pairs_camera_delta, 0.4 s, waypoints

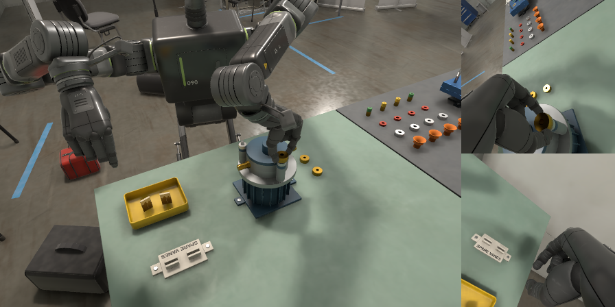R -230 7 578, 6 76 65, 42 57 -70, 7, tips 15 31 124, 15 63 125, 6 44 74, -10 40 66, -22 39 60. L 115 -1 658, 5 76 65, -81 41 -42, 13, tips 15 -26 125, 15 -64 126, 7 -45 63, -10 -43 56, -22 -42 51. Base. Camera 1417, -5 -76 -65

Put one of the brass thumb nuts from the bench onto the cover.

R: position x=+0 y=+0 z=+0 rotation rx=+0.0 ry=-0.1 rz=+0.1 grip=-1 thumb thumb_x=-1 thumb_y=+0 thumb_z=+0 index index_x=+0 index_y=+0 index_z=-1 middle middle_x=+0 middle_y=-1 middle_z=-1 ring ring_x=+0 ring_y=+0 ring_z=-1 little little_x=+0 little_y=+0 little_z=+0 | L: position x=+0 y=+3 z=+1 rotation rx=+0.1 ry=+1.5 rz=+1.2 grip=-13 thumb thumb_x=+1 thumb_y=-13 thumb_z=-3 index index_x=+2 index_y=+13 index_z=-3 middle middle_x=+0 middle_y=+0 middle_z=+0 ring ring_x=+0 ring_y=+0 ring_z=+0 little little_x=+1 little_y=+1 little_z=+0 | base forward=+0 left=+0 turn_left=+0.0
